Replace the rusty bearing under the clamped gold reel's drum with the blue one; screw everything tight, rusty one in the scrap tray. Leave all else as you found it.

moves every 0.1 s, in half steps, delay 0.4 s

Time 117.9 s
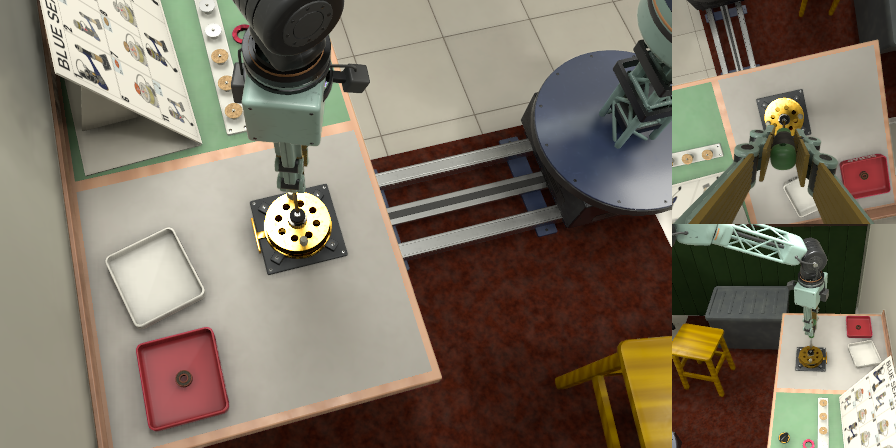C567 R490708360500600500499500400029e581576418

R500500500500416500500
R500500500499416502500
R500500500499418502500
R500500500500416500500
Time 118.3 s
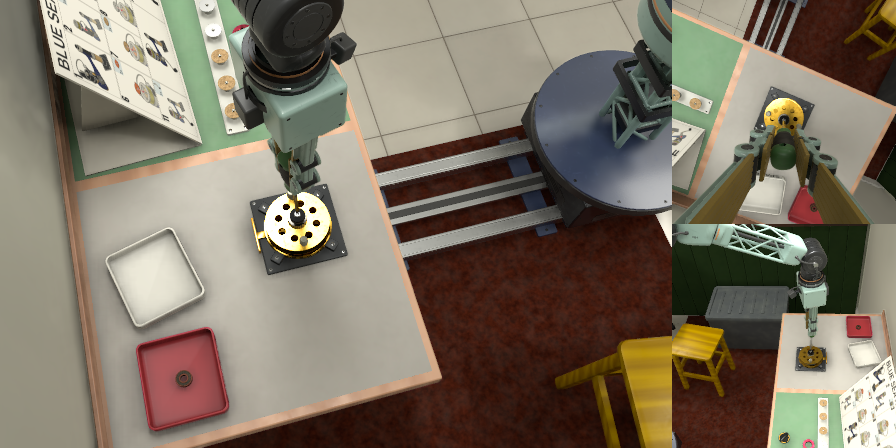C567 R490708359500600500557500418029e581576418

R500500500500416500500
R500500500500416500500
R502498501500418500500
R501500498500416500500
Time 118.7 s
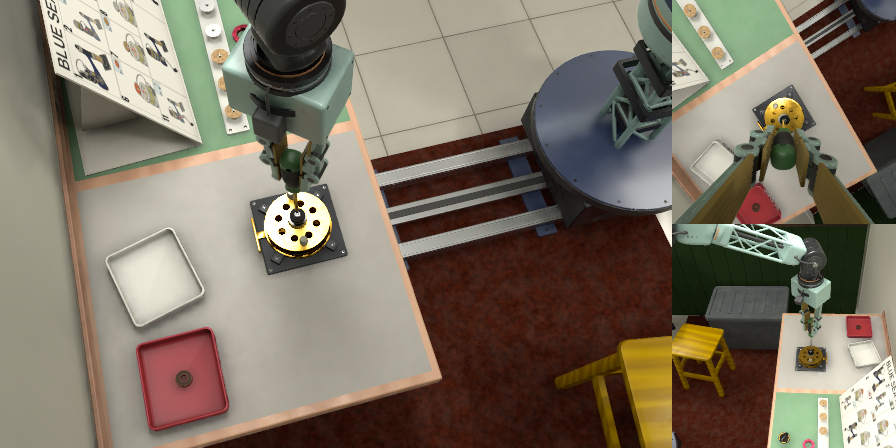C567 R490708360500600500594500466029e582576418

R500500500500416500500
R500500500500416500500
R502500501500418500500
R502502501500424500500
